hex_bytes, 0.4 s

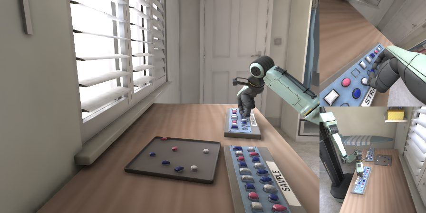R 375 294 1034, 0 100 0, 5 0 100, 2, tips 22 39 129, 24 69 131, 8 53 80, -14 50 72. Base. Camera 333, -1 22 97, 100 3 0

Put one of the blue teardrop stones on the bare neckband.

7FD804875800800800FF37F77D78167F181F813800800800800800800800800800
